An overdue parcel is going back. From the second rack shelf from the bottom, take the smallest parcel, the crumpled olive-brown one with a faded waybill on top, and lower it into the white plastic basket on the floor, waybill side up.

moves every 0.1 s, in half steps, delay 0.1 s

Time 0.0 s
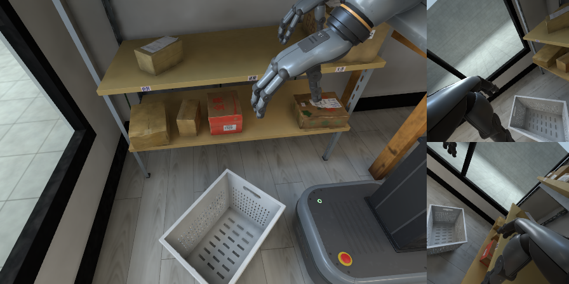C547 R566574429501600500400501493096t517487622i529606624m506607625r482607621e676508433 L531565339499600500600501507096t517513622i529394623m506393625r482393621e609547273

hold
R487504499499502503500
R469510496500506507500
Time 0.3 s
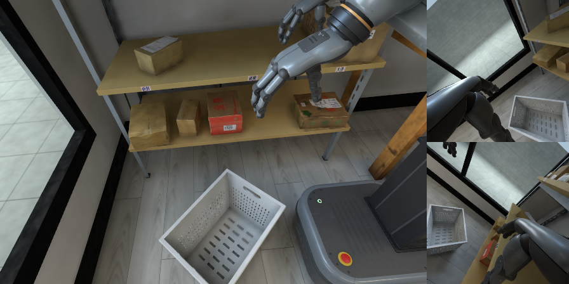C547 R565574429501600500400501493096t517487622i529606624m506607625r482607621e676508433 L531565339499600500600501507096t517513622i529394623m506393625r482393621e609547273

R449508491499510513500
R430500484499514517500
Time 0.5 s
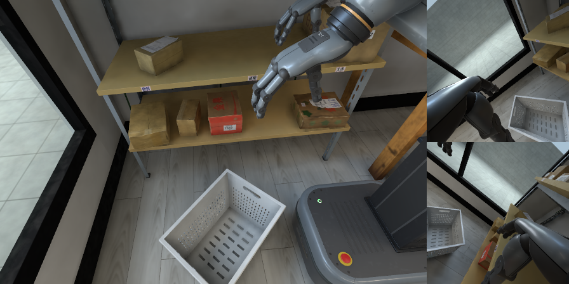C547 R561576429497600500400497496096t517487622i529606624m506607625r482607621e675512432 L531565339499600500600501507096t517513622i529394623m506393625r482393621e609547273

R416486478499514517500
R413472473501514516500
